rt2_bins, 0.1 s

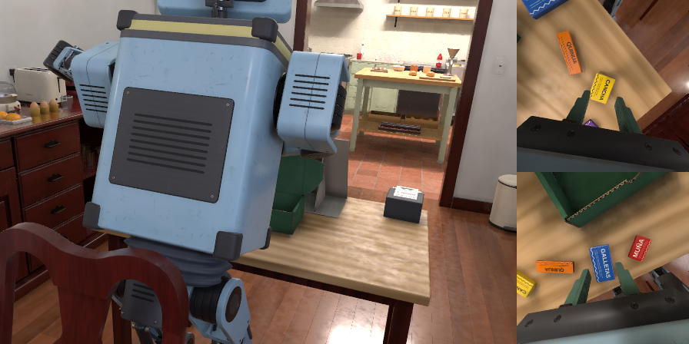R 235 75 83, 16 -4 -99, -26 -97 0, 45. L 289 303 95, -13 -7 -99, -54 84 1, 45. Base. Camera -888 -442 619, 90 31 -32, 34 -94 5

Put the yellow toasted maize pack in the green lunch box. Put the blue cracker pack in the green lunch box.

0 128 128 128 128 128 128 151 128 128 127 127 129 125 151 128 128 128
